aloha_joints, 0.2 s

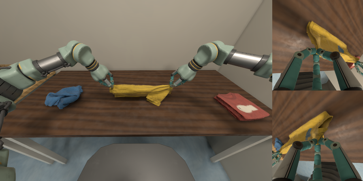R joints 112 51 -105 95 -91 76 -10, 566 -225 954, 25 37 -89, -82 -42 -40, 1, tips 0 -9 145, 8 5 147, -6 4 145. L joints 97 43 -83 98 -109 89 -1, 567 153 954, 25 -37 -90, 82 -42 40, 2, tips 0 5 147, 8 -7 147, -6 -8 145. Torso joints 247. Base. Head 0 40. Camera 111 0 1292, 76 0 -65, 0 -100 0
[1.693, 0.758, -1.447, 1.702, -1.906, 1.552, -0.017, 0.01, 0.000, 0.005, 0.147, 0.008, -0.007, 0.147, -0.006, -0.008, 0.145, 1.948, 0.883, -1.836, 1.660, -1.591, 1.329, -0.172, 0.01, 0.000, -0.009, 0.145, 0.008, 0.005, 0.147, -0.006, 0.004, 0.145, 0.247, 0.000, 0.000, 0.000, 0.000, 0.699]

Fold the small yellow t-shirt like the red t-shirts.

[1.651, 0.763, -1.458, 1.715, -1.893, 1.545, -0.016, 0.31, 0.000, -0.026, 0.123, -0.029, 0.016, 0.109, 0.026, 0.015, 0.112, 1.909, 0.889, -1.849, 1.679, -1.589, 1.323, -0.170, 0.29, 0.000, 0.020, 0.124, -0.031, -0.017, 0.108, 0.027, -0.015, 0.111, 0.247, 0.000, 0.000, 0.000, 0.000, 0.699]
